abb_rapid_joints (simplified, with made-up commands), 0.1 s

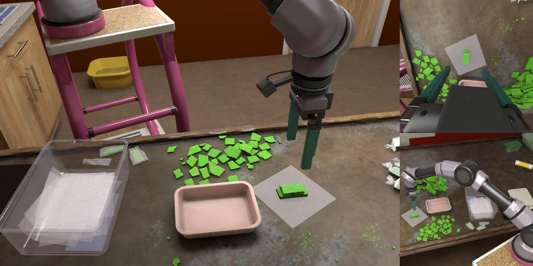R joints -20 66 13 57 -34 68 -58, 907 232 134, 0 0 -100, 95 -31 0, 80. Camera 1319 -141 584, -74 29 -61, 40 92 -4
MoveAbsJ [-19.6,66.4,13.4,56.8,-33.6,68.3,-57.7], v10, fine, tool0;
g_MoveTo 79.5;

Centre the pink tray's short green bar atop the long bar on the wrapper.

Stop;
